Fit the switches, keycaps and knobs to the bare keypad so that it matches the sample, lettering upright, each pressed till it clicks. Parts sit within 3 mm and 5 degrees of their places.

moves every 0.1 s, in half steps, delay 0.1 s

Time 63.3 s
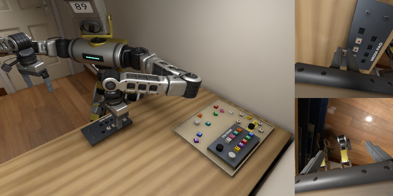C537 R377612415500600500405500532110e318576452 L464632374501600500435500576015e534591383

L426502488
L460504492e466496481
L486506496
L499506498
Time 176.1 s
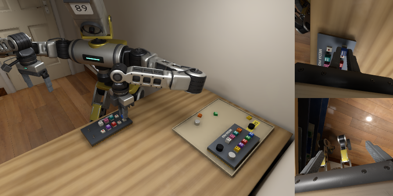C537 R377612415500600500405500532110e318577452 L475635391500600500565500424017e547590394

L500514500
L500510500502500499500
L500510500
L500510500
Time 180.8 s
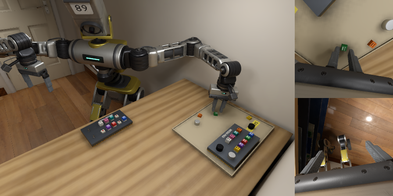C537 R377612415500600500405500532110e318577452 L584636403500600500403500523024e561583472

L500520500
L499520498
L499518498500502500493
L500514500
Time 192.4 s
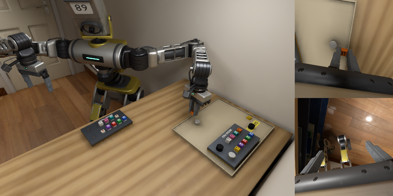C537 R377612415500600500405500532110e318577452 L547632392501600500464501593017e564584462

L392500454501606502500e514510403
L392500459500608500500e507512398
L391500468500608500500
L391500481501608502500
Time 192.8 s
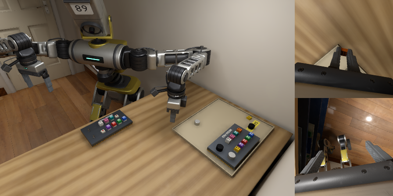C537 R377612415500600500405500532110e318577452 L523632383501600500545500589017e566586439

L390500495501608502500
L390500510500606503500
L390500523500606503500
L390502533501608502500
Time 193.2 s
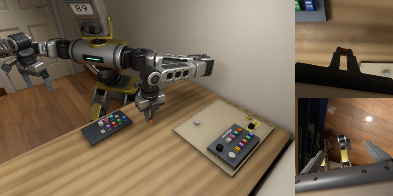C537 R377612415500600500405500532110e318577452 L495632385500600500599500516017e561588417

L391502538500608500500
Re500500500 L392500539503606500500e425504386
L397500538503602500500e410500390
L414500531501584502500e417500415
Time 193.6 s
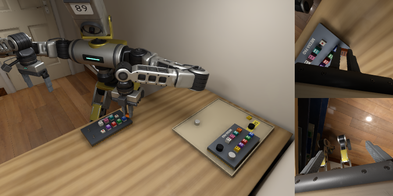C537 R377612415500600500405500532110e318577452 L474632393501600500585499447017e545589392

L438502525501560502500
L466506512501532502500
L487510503
hold
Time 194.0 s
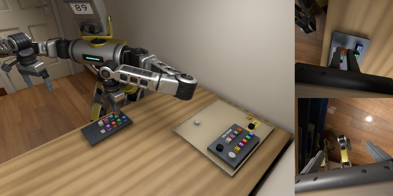C537 R377612415500600500405500532110e318577452 L465633396501600501566500425017e535590384

L500502500500500500500
hold
hold
L503508500
L504514502502500499500
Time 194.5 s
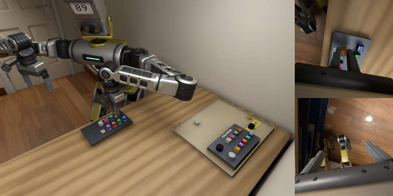C537 R377612415500600500405500532110e318577452 L466634396501600501566500425017e535590384

L503514503
L501514502
L500512500
L500510500
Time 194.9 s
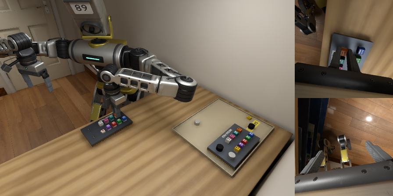C537 R377612415500600500405500532110e318577452 L466637396501600502566500425017e536592384

L502512499
L502514499
L502514499502500499500
hold
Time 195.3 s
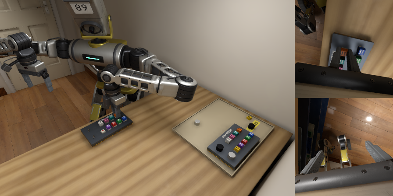C537 R377612416500600500405500532110e318577452 L466637396501600502566501424017e536592384

hold
L502508499500500500500
L502502499500500500510
L502502499500500500507
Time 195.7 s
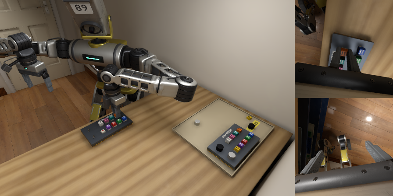C537 R377612415500600500405500532110e318577452 L466637396501600502565501424027e536592384

L502500499
hold
hold
hold
L500496500
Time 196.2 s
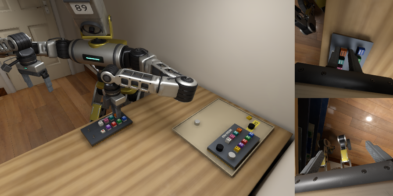C537 R377612415500600500405500532110e318577452 L466637396501600502565501424024e536592385

L500482500
L502468499498498501500
L512468495498490501500
L529476492499476498500
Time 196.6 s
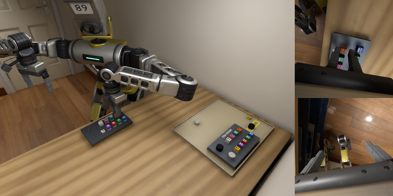C537 R377612415500600500405500532110e318577452 L467631396500600501568501427024e537590385

L563488479499448498500
L596498468500422500500
L615500460498404501500
L624500455497396500500
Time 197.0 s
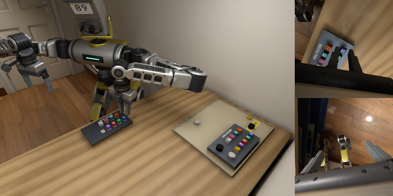C537 R377612415500600500405500532110e318577452 L483630391500600501593500464024e555588405

L627500456499394498500
L628500457500394500500e539492610
L628500457500394500500e524498589
L628500457499394498500
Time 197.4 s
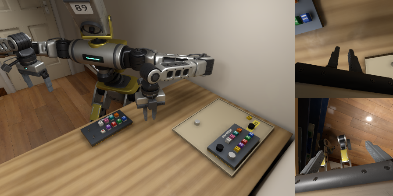C537 R377612415500600500405500532110e318577452 L511630381499600500590501543024e565586431

L629500462499394498500
L628500470500394497500
L627500484502394499500e503494542
L627502497500394500500e502500540
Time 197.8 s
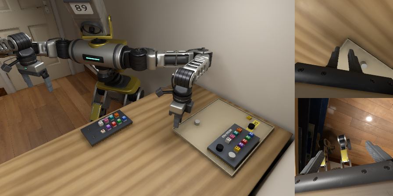C537 R377612415500600500405500532110e318577452 L539630374500600500530500595024e566585442

L628502514499394498500e500500544
L627500525499394498500
L626500534500396497500
L627500538502396499500e497496528
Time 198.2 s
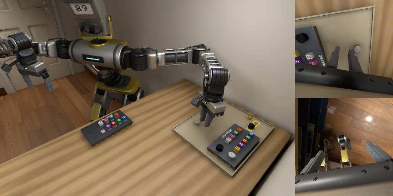C537 R377612415500600500405500532110e318577452 L568630378499600500451500587024e566583451

L627502541500394500500e498500517
L627502541499394498500e499496506
L627500541500394497500e501494489
L624500541502396499500e503498472
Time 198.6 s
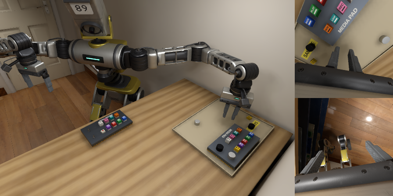C537 R377612415500600500405500532110e318578452 L596630388499600500403500523024e565583452

L612502535500408500500e502500462
L592506528499422498500e503502456
L560518516500450497500
L528530506500478497500
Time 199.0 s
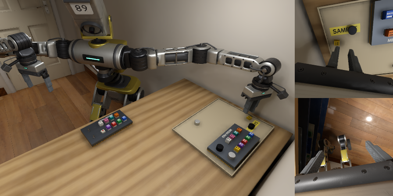C537 R377612415500600500405500532110e318577452 L620631396499600499410499456024e566583444

L509528498502492499500
L502520496
L499510496
L499504498
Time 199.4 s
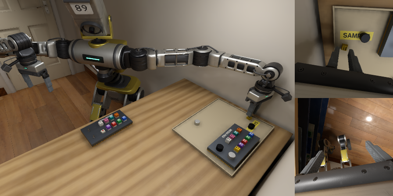C537 R377612415500600500405500532110e318577452 L621636396500600500412500453024e566584443

hold
hold
L499504498500502500500
L499508498500504500500
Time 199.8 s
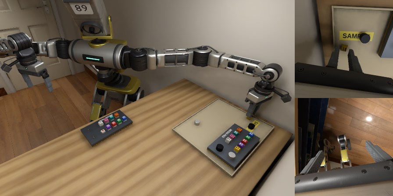C537 R377612415500600500405500532110e318577452 L621637396500600500411500454024e566585443

L500514500
L500518500
L500520500
L500520500499500498493
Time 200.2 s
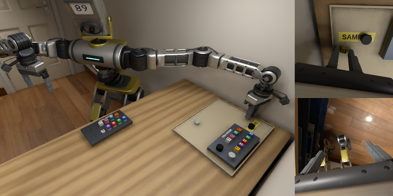C537 R377612415500600500405500532110e318577452 L621641396500600500411500455024e566585443

L500514500
L500508500
hold
L502506499501500502491
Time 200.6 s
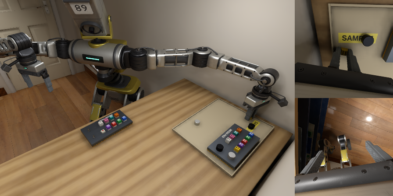C537 R377612415500600500405500532110e318577452 L620642396500600499411500454018e566586444

L502506499501500502491
L500506500500500500491
hold
hold
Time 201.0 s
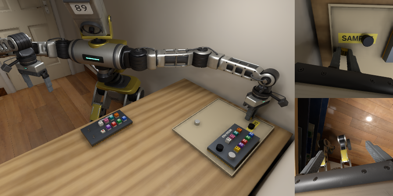C537 R377612415500600500405500532110e318577452 L621642396500600500411500454017e566586444

L500504500
L500498500
L497480500500502500500
L489462499500504500500
L463454496500508500500
L434458492500514500500e497492549
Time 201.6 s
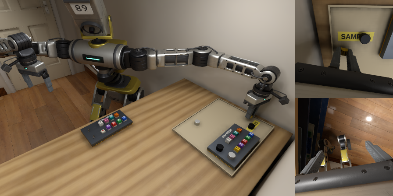C537 R377612415500600500405500532110e318577452 L617635395500600499409500458017e566583447

L402474487500522500500e496500558
L381490484501528502500
L371500482501530502500
L370502483500530503500
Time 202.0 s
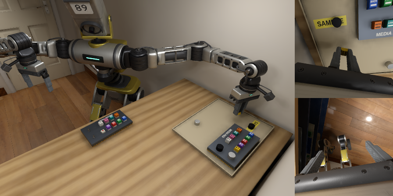C537 R377612415500600500405500532110e318577452 L592631392501600500403501476017e564583459

L370502483500530503500e497508515
L368502481500530503500e500510503
L368500481501530502500e502502490
L370500483501530502500e505504475
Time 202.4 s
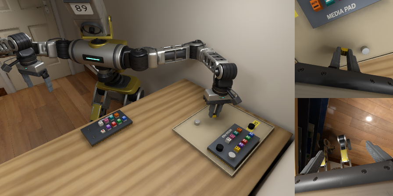C537 R377612415500600500405500532110e318578452 L567632389501600499400501496017e564583460

L368502481500530503500
L368502481500530503500
L368500481501530502500
L368500481501530502500
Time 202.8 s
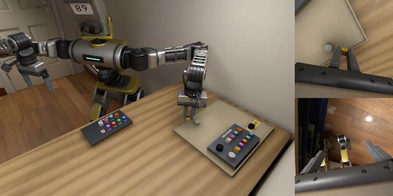C537 R377612415500600500405500532110e318577452 L538631385501600499402501519017e566584449

L370500483501530502500
L370500483501530502500
L368502481500530503500
L371502482498530501500
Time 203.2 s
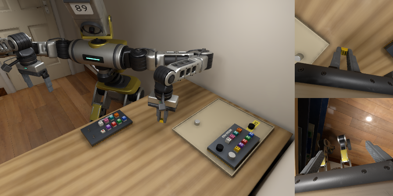C537 R377612415500600500405500532110e318577452 L509631381501600500409501541017e563586423

L372500483500530500500
L370500483501530502500e420516364
L370500483500528503500e405508378
L374500482498528501500e394506393
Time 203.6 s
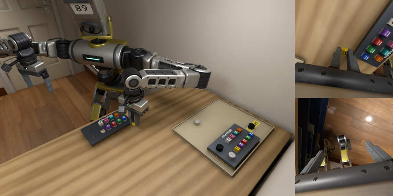C537 R377612415500600500405500532110e318577452 L481632377500600500421500561017e546590393

L385500483500526500500
L400500486498524501500
L434504492498516501500
L468506495500508503500
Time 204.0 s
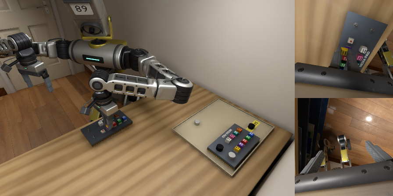C537 R377612415500600500405500532110e318578452 L457632374501600500433501575017e526592378

L489506496
L497506497500500500500
hold
hold
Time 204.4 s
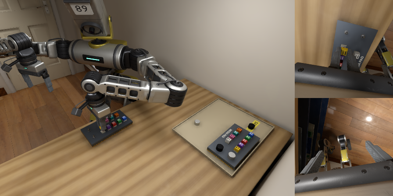C537 R377612415500600500405500532110e318578452 L454633373500600500435500576017e525592378

hold
L500508500
L502516499
L503516500
L501512502
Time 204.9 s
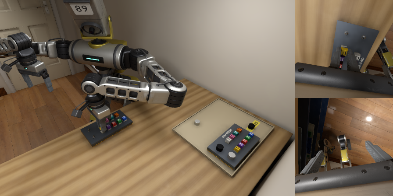C537 R377612415500600500405500532110e318578452 L455636373500600500435500576017e525593378

L500512500
L501512502
L501514502
L501518502
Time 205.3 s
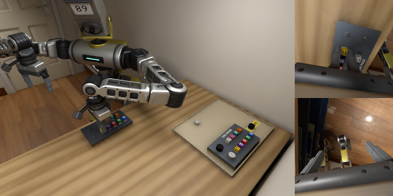C537 R377612415500600500405500532110e318578452 L454637373500600499435501576017e525594378

hold
hold
L501508502
L501502502503500500510
L500500503503500500508
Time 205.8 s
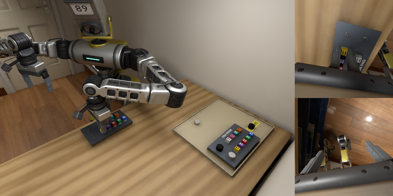C537 R377612415500600500405500532110e318578452 L454637373500600499435500576017e526594378

L501498502500500500500
L500498500
hold
hold
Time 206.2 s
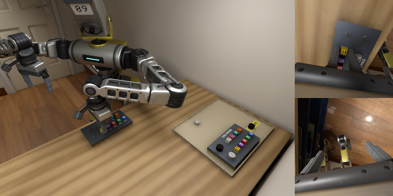C537 R377612415500600500405500532110e318578452 L455636373500600500435500576025e526594378

L500496500
L500482500
L506468501
L527470501
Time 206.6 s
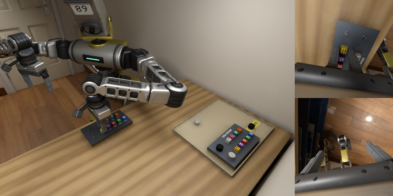C537 R377612415500600500405500532110e318578452 L455633373500600500435500576025e526592378

L554478502500500500507
L586490504
L613498506
L627500507
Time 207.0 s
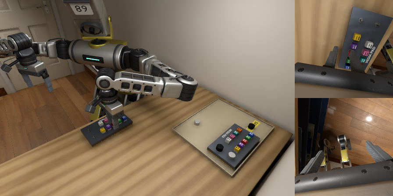C537 R377612415500600500405500532110e318578452 L473630374500600500435500576032e542591389

L630500507
L630500507
L630500507
L629500506
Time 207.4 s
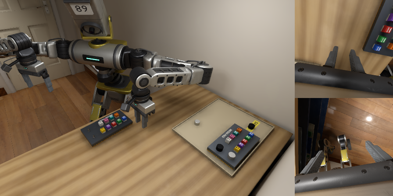C537 R377612415500600500405500532110e318578452 L502630376499600500435500576032e561588416

L629500506
L630500507e520490600
L630500507
L629500506
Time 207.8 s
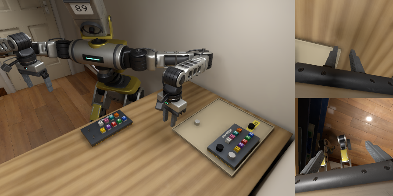C537 R377612415500600500405500532110e318577452 L535630377499600500435500576032e566585440

L629500506
L629500506e499496542
L632502506e498502530
L630500504e499500514
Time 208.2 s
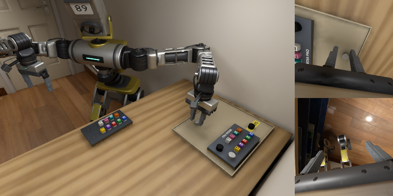C537 R377612415500600500405500532110e318577452 L560630379499600500435500576032e566584450

L629500506
L629500506
L629500503e501500476
L626500503e503506459
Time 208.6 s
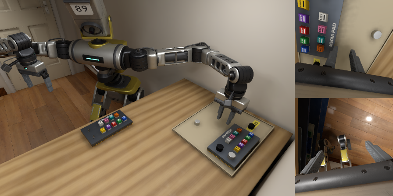C537 R377612415500600500405500532110e318578452 L589630381499600500435500576032e566583448

L622502504e501508448
L607506501
L585512500
L551524499
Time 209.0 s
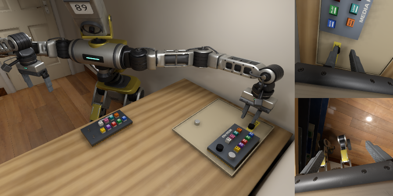C537 R377612415500600500405500532110e318577452 L613631382499600500435499576032e566584436

L522532498
L506524495
L501512494
hold
